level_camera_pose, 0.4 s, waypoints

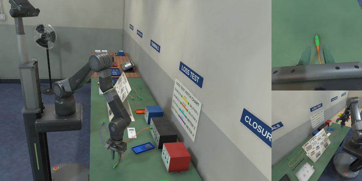R -62 868 1015, 0 100 0, -90 0 43, 30. Base. Camera 923, 2 39 92, 100 -6 0
R484717504500600500410500543030 B500500500

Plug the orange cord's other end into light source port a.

R484727504500600500410500543022
